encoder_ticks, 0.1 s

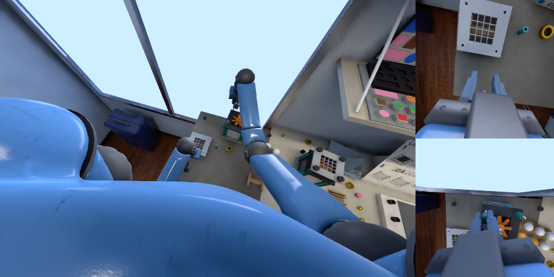R joints -23 39 74 -3 -97 11, 665 16 251, 29 6 -96, 19 -98 -1, 15. L joints -13 -22 130 -2 -97 9, 327 166 122, 18 -1 -98, -6 -100 0, 34. Torso joints 766. Base. Camera 90 18 871, 43 12 -89, 28 -96 0
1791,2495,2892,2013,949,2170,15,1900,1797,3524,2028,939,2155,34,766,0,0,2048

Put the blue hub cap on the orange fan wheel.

1791,2495,2891,2013,949,2170,0,1939,1750,3493,2039,963,2141,34,766,0,0,2048
